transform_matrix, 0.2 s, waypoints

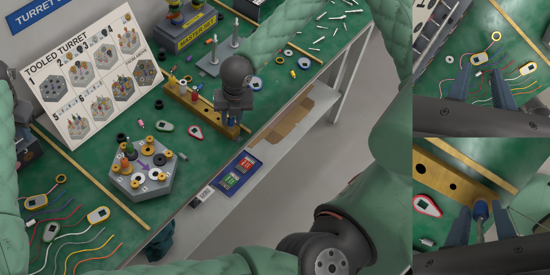R 560 -8 64, 0 0 -100, -63 -78 0, 32. L 785 513 232, 0 0 -100, -82 -57 0, 29. Base. Camera -23 643 1198, 42 -40 -82, -67 -74 2
right matrix: 0.780 -0.626 0.000 0.560 -0.626 -0.780 0.001 -0.008 -0.001 0.000 -1.000 0.064; gripper: 0.032
left matrix: 0.573 -0.820 0.002 0.785 -0.820 -0.573 -0.003 0.513 0.003 0.000 -1.000 0.232; gripper: 0.029
base: 0.000 0.000 0.000

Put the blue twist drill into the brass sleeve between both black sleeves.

right matrix: 0.780 -0.626 -0.001 0.560 -0.626 -0.780 0.000 -0.008 -0.001 0.001 -1.000 0.064; gripper: 0.000
